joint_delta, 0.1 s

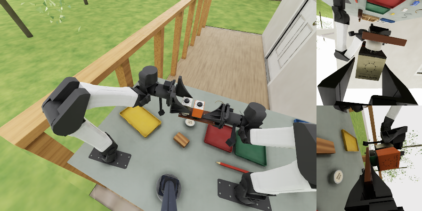R joints 7 -4 157 -54 17 81, 284 -94 156, 17 98 -5, 0 5 100, 10. L joints 31 -9 137 -36 27 -2, 292 -14 218, -6 -100 -1, 100 -6 2, 75. Camera -86 20 641, 62 16 -77, 26 -97 0

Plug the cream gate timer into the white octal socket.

R500500500500500500490 L509486441687515401499
